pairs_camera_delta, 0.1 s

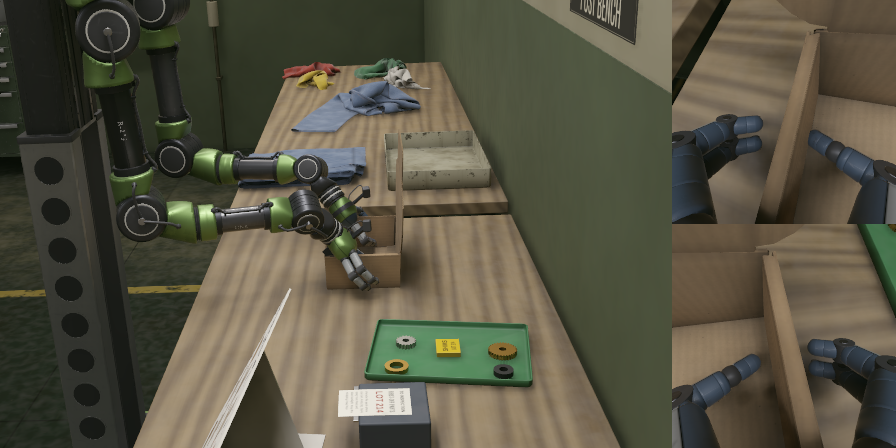R 89 134 1935, 64 77 2, -17 16 -97, 46, tips 0 -32 130, 12 31 131, -12 31 130. L 92 35 2184, 63 58 51, 17 54 -83, 42, tips 0 31 130, 12 -28 130, -12 -29 131. Base. Camera 819, -5 -94 -35

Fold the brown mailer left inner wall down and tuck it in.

R: position x=-1 y=+9 z=-1 rotation rx=-0.4 ry=-0.7 rz=+0.1 grip=+2 thumb thumb_x=+0 thumb_y=-2 thumb_z=+1 index index_x=+0 index_y=+0 index_z=+0 middle middle_x=+0 middle_y=+0 middle_z=+0 | L: position x=+3 y=+1 z=+9 rotation rx=+1.1 ry=-0.8 rz=-0.5 grip=-16 thumb thumb_x=+0 thumb_y=-12 thumb_z=-3 index index_x=+0 index_y=+0 index_z=+0 middle middle_x=+0 middle_y=+1 middle_z=+0 | base forward=+0 left=+0 turn_left=+0.0
